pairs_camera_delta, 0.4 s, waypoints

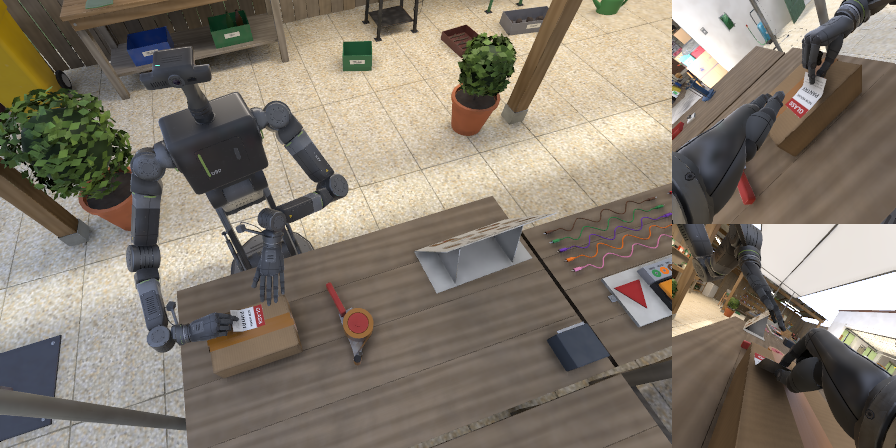R -344 325 1176, 70 15 70, 67 -49 -56, 0, tips 16 42 124, 16 53 125, 6 45 63, -10 43 56, -22 42 51. L -233 186 1222, -6 59 80, -1 -81 59, 30, tips 55 -104 75, 27 -143 97, 4 -153 102, -18 -145 97, -39 -119 90. Base. Camera 1281, -5 -54 -84

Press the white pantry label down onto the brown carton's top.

R: position x=+0 y=+0 z=+0 thumb thumb_x=+2 thumb_y=+8 thumb_z=-3 index index_x=+1 index_y=-8 index_z=-3 middle middle_x=+0 middle_y=+0 middle_z=+0 ring ring_x=+0 ring_y=+0 ring_z=+0 little little_x=+0 little_y=+0 little_z=+0 | L: position x=-59 y=+46 z=+39 rotation rx=+0.1 ry=+0.0 rz=+0.0 grip=+1 thumb thumb_x=+1 thumb_y=+0 thumb_z=+0 index index_x=+0 index_y=+0 index_z=+0 middle middle_x=+0 middle_y=+0 middle_z=+0 ring ring_x=+0 ring_y=+0 ring_z=+0 little little_x=+0 little_y=-2 little_z=-3
